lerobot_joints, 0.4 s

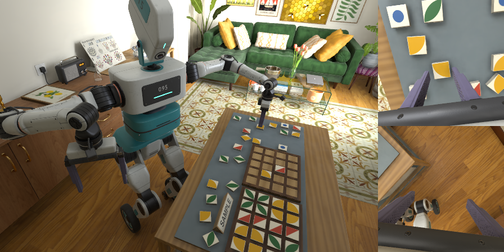R joints 125 81 -104 116 -76 106 -119, 350 -390 240, 0 0 -100, -42 -91 0, 128. L joints 110 97 -119 89 -92 80 20, 324 607 51, 0 0 -100, 46 -89 0, 55. Torso joints 274. Base. Camera 905 -510 818, -62 55 -57, 65 76 2
{"right_j1.pos": 125.1, "right_j2.pos": 81.4, "right_j3.pos": -104.3, "right_j4.pos": 116.2, "right_j5.pos": -75.9, "right_j6.pos": 105.8, "right_j7.pos": -118.8, "right_grip.pos": 100, "left_j1.pos": 109.8, "left_j2.pos": 97.2, "left_j3.pos": -119.5, "left_j4.pos": 89.3, "left_j5.pos": -92.4, "left_j6.pos": 80.0, "left_j7.pos": 20.4, "left_grip.pos": 43, "t1.pos": 273.8, "forward.pos": 0.0, "left.pos": 0.0, "turn_left.pos": 0.0}

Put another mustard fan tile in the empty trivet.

{"right_j1.pos": 125.1, "right_j2.pos": 81.4, "right_j3.pos": -104.3, "right_j4.pos": 116.3, "right_j5.pos": -75.9, "right_j6.pos": 105.8, "right_j7.pos": -118.9, "right_grip.pos": 100, "left_j1.pos": 107.9, "left_j2.pos": 96.2, "left_j3.pos": -121.4, "left_j4.pos": 88.6, "left_j5.pos": -91.7, "left_j6.pos": 76.2, "left_j7.pos": 20.6, "left_grip.pos": 43, "t1.pos": 273.8, "forward.pos": -0.2, "left.pos": -0.1, "turn_left.pos": 0.0}
